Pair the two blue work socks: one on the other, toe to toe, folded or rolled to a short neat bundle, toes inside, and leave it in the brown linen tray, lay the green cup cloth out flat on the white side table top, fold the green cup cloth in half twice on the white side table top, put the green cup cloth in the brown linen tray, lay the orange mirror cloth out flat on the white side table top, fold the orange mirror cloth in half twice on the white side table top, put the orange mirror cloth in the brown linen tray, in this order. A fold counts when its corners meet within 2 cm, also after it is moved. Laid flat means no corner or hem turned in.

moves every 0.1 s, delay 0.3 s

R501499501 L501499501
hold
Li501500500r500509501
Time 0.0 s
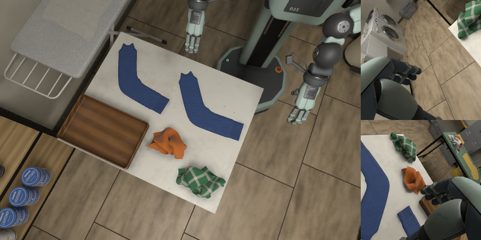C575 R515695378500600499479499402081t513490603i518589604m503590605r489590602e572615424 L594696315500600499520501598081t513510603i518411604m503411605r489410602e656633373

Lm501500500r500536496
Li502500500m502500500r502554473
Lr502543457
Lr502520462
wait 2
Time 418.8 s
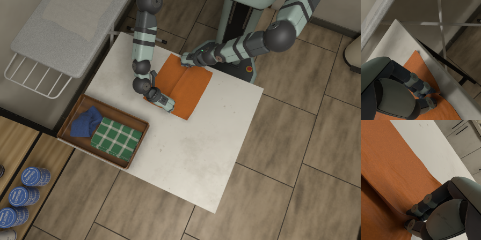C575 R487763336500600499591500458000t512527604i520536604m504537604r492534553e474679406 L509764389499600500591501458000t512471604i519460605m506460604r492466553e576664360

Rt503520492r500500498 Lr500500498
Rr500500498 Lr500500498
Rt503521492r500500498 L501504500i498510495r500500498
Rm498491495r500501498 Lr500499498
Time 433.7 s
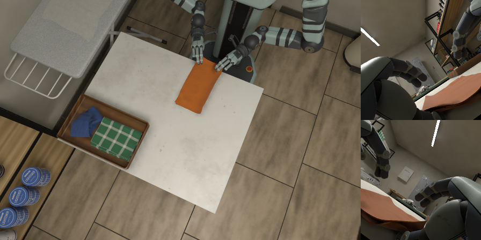C575 R524759391510555417480419444050t512508604i520571606m506571606r492534556e475733481 L544760383431554453529581551050t512492604i520430605m505430605r492466556e645740404

R501502502t500504500i500495500m500494500 L501502502t500495500i500505500m500505500
R501502502t500504500i500495500m500494500 L501502502i500505500m500505500
R501502502t500504500i500495500m500494500 L501502502t500496500i500505500m500505500
R501501502t500504500i500494500m500494500 L501502502t500496500i500505500m500505500
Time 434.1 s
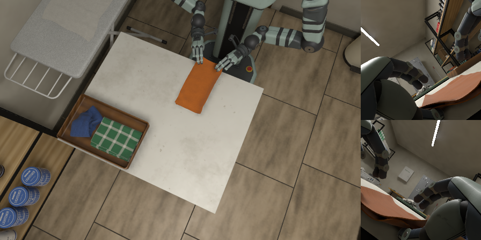C575 R524760392511555417480419444039t512514604i520566606m506565606r492534556e475733481 L544761383431554453529581551039t513487604i520435605m505435605r492466556e645740404

R501501502t500504500i500494500m500494500 L502501502t500496500i500505500m500505500
R501502502t500504500i500494500m500494500 L502501502t500496500i500505500m500505500
R501502502t500504500i500494500m500494500 L501502502t500496500i500505500m500505500
R501501502t500504500i500494500m500494500 L501502502t500496500i500505500m500505500
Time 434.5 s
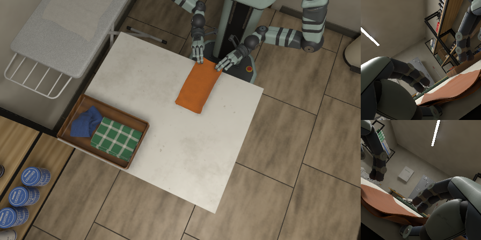C575 R524761393511555417480419444027t513518604i520559606m506557606r492534556e476733481 L545762384431554453529581551028t513482604i520442605m505441605r492466556e645740405

R501501502t500505500i500494500m500494500 L501502502t500496500i500505500m500505500
R501502502t500505500i500494500m500494500 L501502502t500496500i500505500m500505500
Rt500505500i500494500m500494500 L501501502t500496500i500505500m500505500
Rt500505500i500493499m500493499 Lt500496500i500506500m500505500
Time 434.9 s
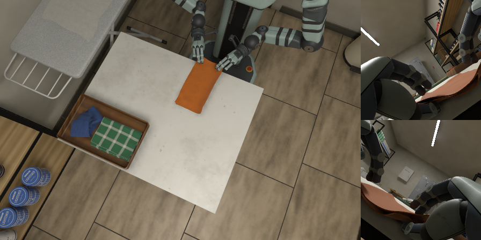C575 R524762393510555417480419444016t513523605i520552606m506550606r492534556e476733481 L545763384430554453529581551017t513478604i520448605m505448605r492466556e645740405

R501498500t500505500i500493499m500493499 L501498500t500495500i500506500m500505500
R501497500t500505500i500494499m500494499 L501497500t500495500i500506500m500506500
R500496501t500506500i500495499 L500496500t500495500i500506499m500506500
R500496501t500508499 L500496501t499495500i500506498m500506499
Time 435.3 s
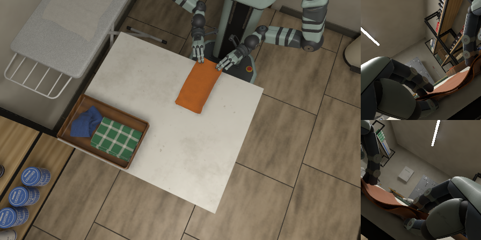C575 R525763394510555417480419444002t513529605i520544605m506542606r492534556e476734481 L545764385431554453529581551007t513473604i520454606m505454606r492466556e645740405

R500496500t500509497i499497499m499494497 L500496501t499493500m500505499
R501496500t501516495i498494498m498491496r500500498 L501496501t500493498i498504499m499505498r500500499
Rt502522491i496491496m497488493 Lt501484495i497507497m498509496r500500498
Rr500500497 L501499500t502477491i496510495m498512493r500500497
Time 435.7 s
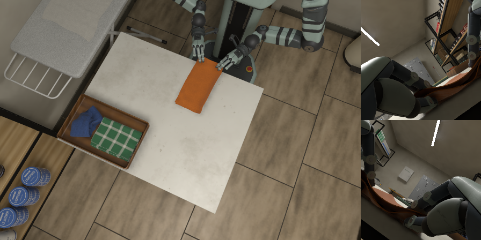C575 R525761394510555417480419444000t513529606i521541605m507542607r492534556e476733481 L545762385431554453529581551001t513471606i521459605m506458607r492466556e645740405

Ri497491496 Lt503476491i496509496
Rr500500498 Lr500500498
Rr500500498 Lr500500498
Rr500500498 Lt504476491i499510496r500500498
